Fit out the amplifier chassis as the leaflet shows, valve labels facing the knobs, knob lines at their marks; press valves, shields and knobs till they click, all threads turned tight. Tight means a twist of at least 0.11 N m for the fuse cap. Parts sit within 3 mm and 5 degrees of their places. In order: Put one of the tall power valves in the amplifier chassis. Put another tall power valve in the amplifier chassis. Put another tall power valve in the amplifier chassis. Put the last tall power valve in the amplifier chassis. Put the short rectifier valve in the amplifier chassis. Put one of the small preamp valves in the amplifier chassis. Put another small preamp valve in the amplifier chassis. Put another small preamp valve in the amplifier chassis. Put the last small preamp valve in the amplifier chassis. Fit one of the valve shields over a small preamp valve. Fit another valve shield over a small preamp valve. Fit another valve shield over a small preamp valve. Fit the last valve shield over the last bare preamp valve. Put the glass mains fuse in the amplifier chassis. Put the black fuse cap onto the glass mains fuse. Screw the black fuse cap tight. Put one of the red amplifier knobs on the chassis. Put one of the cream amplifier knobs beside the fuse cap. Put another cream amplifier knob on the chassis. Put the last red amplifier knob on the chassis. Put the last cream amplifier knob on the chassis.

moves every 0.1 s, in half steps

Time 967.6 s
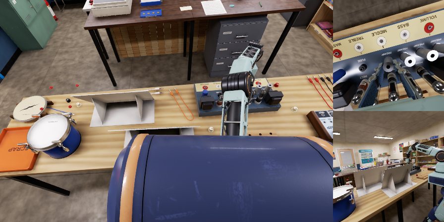C555 R599708430500600500600500504030e556619356

R502526501
R500532500
R501502503500500500500
R501498503
hold
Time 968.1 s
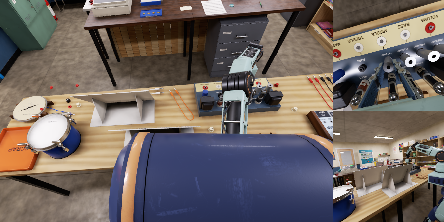C555 R599709431500600500600500504030e556619356

hold
hold
hold
R500500500500500500500
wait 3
R500500500500500500514
hold
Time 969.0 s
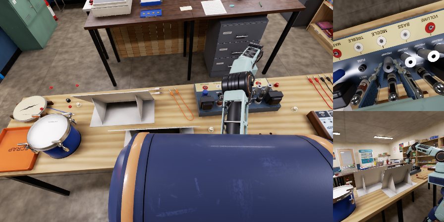C555 R599709430500600500600500504031e556618356

hold
hold
hold
hold
R500484500498502499500
R500462500
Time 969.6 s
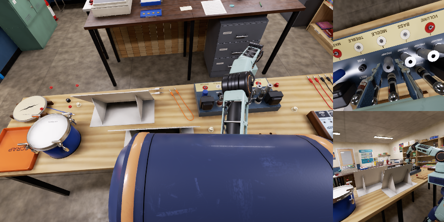C555 R599708430500600500600500504045e556618356

R499432493
R496414480
R489414457
R481426433
R474448415
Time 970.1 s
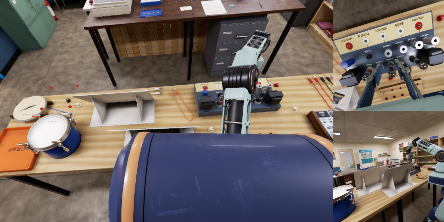C555 R597688422500600500600500503045e552602348

R471474404500500500475
R471506402e459432438
R470532401497500501500
R469554412
R471566417
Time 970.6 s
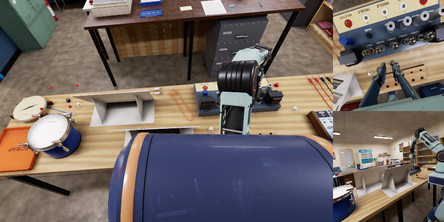C555 R589691396500600501600500503020e542584331

R471568422
R469568421
R471566417
R471562417
R471560417
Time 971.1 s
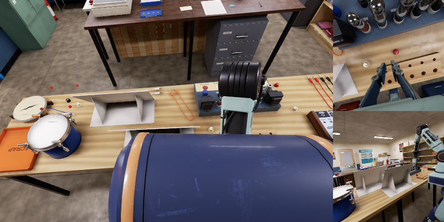C555 R581709374500600500600500503020e540579324

R472554424
R479544441e497498496
R489528464
R493514483
R498504495
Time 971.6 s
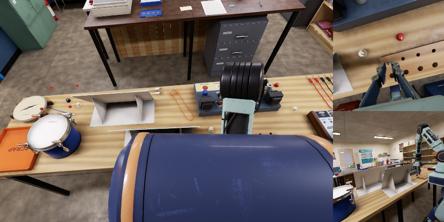C555 R576719361500600500600500503020e540578322

hold
hold
hold
R500510496
R499522493
R499528493
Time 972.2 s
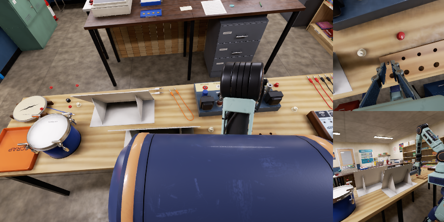C555 R576721360500600500600500503020e541579323

R499526497
R500516500
hold
hold
R500498500500500500480
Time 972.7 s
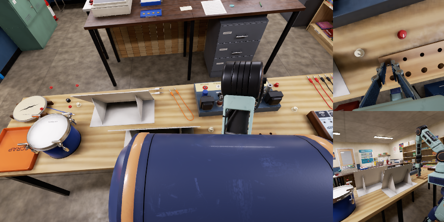C555 R576725360500600500600500503020e542580326

hold
R500500500
hold
hold
hold
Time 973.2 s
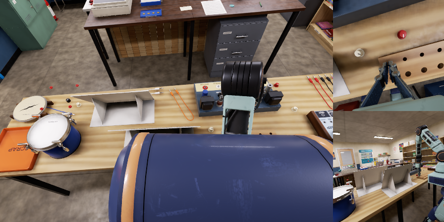C555 R576724360500600500600500503005e542580326

hold
hold
R500486500
R499466502
R498444514
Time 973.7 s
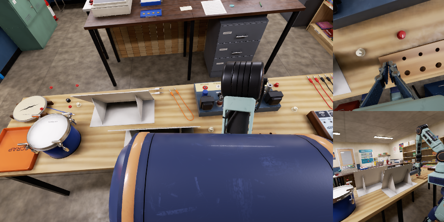C555 R576721360500600500600500503005e541579323

R498428532
R497428556
R496434578
R495442589
R494444592e485516526
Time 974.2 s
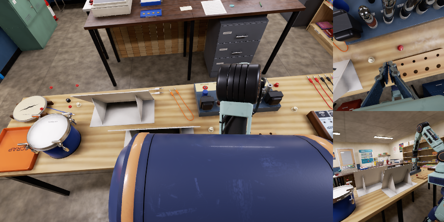C555 R575703376500600499600500503005e537577320

R494444592e487520532
R495444593e493522534
R496448591e497526539
R495452593502500501500e500532542
R495460599e504542553
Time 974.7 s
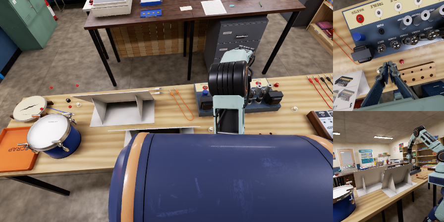C555 R574688401500600499600500503005e535584330

R496478602
R497512598
R497546590
R499570572
R502578556
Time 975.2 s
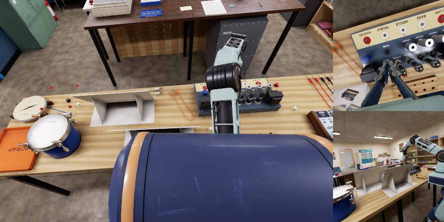C555 R573693425500600498600500503005e539602348

R502566537
R501546521
R501522507
R501506503
hold
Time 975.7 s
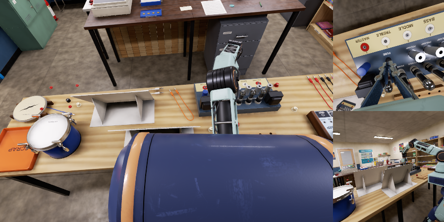C555 R573704430500600500600500503005e540609352

hold
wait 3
R499508497
R501512494
R500510496
hold
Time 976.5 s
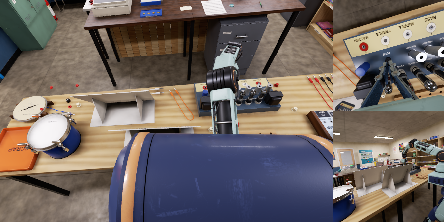C555 R573705429500600500600500503005e540609352

R500500500
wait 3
R500502500
R500506500
R500510500
R500512500
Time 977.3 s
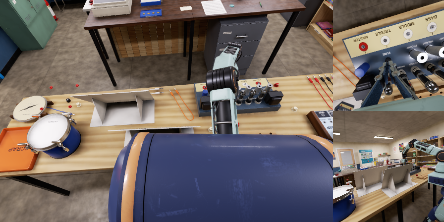C555 R573707429500600500600500503005e540609353

R500512500
R500512500
R500512500
R500510500
R500510500
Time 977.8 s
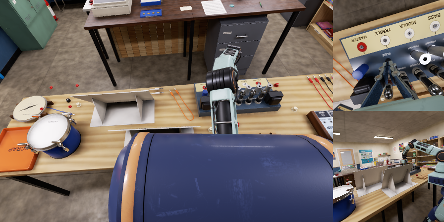C555 R573710429500600500600500503005e540610353

R500512500
R501512498
R501512498
R500510500
R500512500
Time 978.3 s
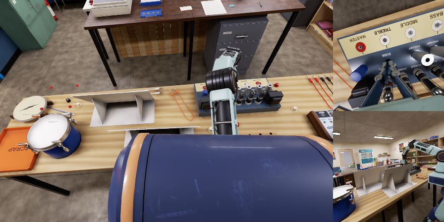C555 R573712429500600500600500503005e540611354

R500516500
R500502500
hold
hold
hold
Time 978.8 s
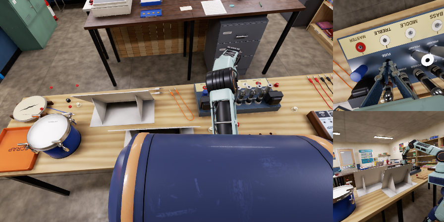C555 R573712429500600500600500503005e540611354

hold
hold
R500502500500500500512
hold
hold
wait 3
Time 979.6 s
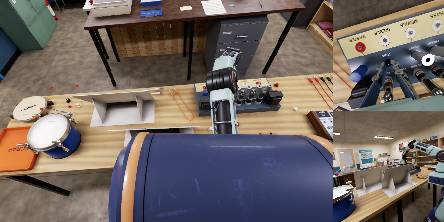C555 R573712429500600500600500503018e540611354

R498484499
R490466497498506499500
R468444493494522499500
R440428491490540502500
R417418489487554505500
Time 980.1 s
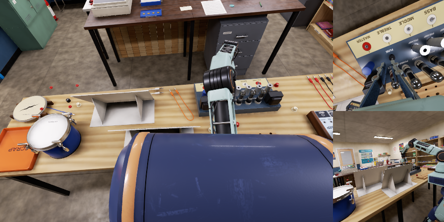C555 R567701428499600496599500488018e537608352

R405416486484564506524
R401418484483568507500
R401416484482568509500
R405414486486564511500
R405412486488560512500
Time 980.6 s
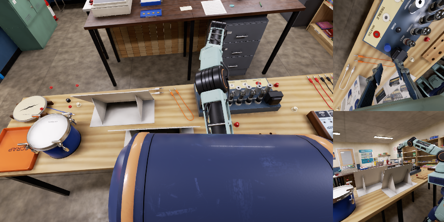C555 R541678425487598486574500433042e530605349

R411416486490548511500
R418426490493534510500
R442446492497518507500
R463466493498508504500
R484486497
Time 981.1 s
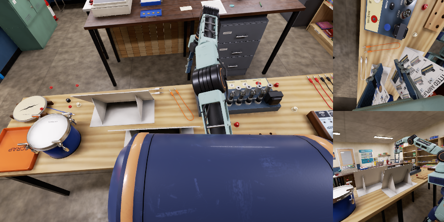C555 R523661422477596485553500415042e527600345

R496496500
hold
hold
hold
B500502500
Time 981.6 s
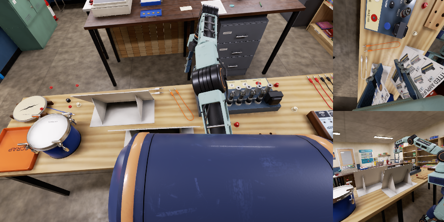C555 R522660422477596485553500415042e527600345

B499505500
B498508500
B497511500
B496515500
B495519500
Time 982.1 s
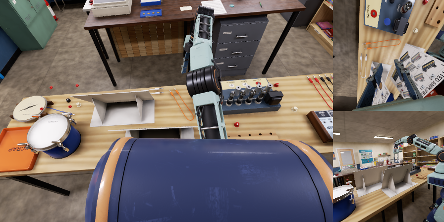C555 R516660420477596485553500415042e522600344

B494521500
B493524500
B493526500
B493529500
B492531500
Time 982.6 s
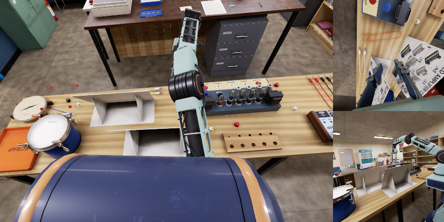C555 R502660416477596485553500415042e509600339

B491533500
B491535500
B491536500
B490537500
B490538500
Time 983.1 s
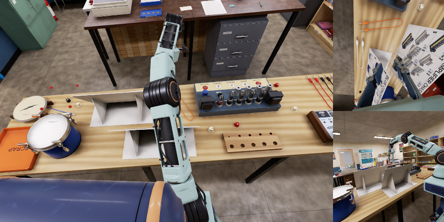C555 R484660409477596485553500415042e490600333

B490540500
B490540500
B489539500
B489538500
R500500500 B490538500
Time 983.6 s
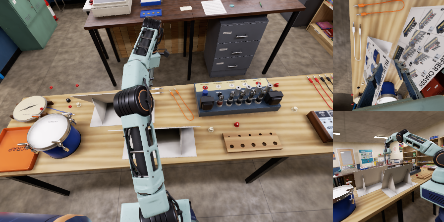C555 R462660402477596485553500415042e469600326

B491537500
B491536500
B491534500
B491533500
B492531500
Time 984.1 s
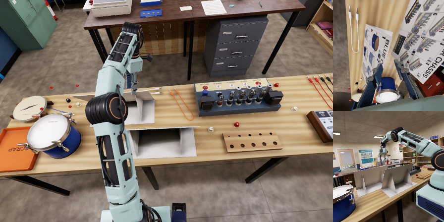C555 R444660397477596485553500415042e450600320

B492529500
B493526500
B494524500
B495521500
B495518500
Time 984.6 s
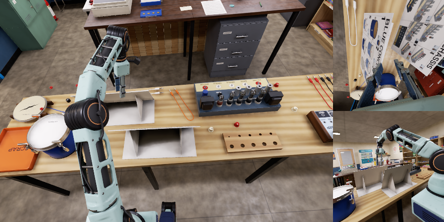C555 R431660393477596485553500415042e437600316

B496514500
B497511500
B498508500
hold
B500502500
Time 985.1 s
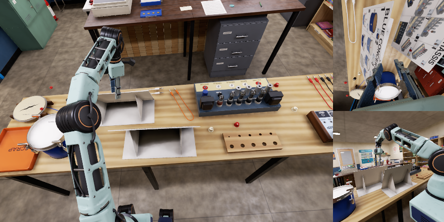C555 R426660391477596485553500415042e431600314

B503504500
B506508500
B510513500
B514518500
B518523500
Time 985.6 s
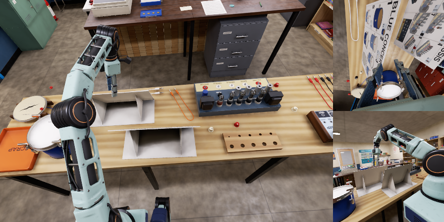C555 R420660396477596485553500415042e426600318

B521527500
B523530500
B525532500
B527535500
B528537500
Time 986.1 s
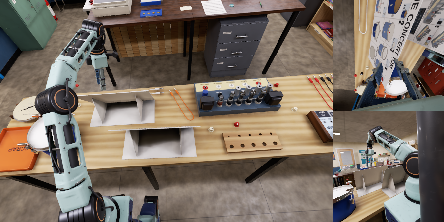C555 R402660408477596485553500415042e409600330

B529537500
B529537500
B529536499
B528536499
B526534500
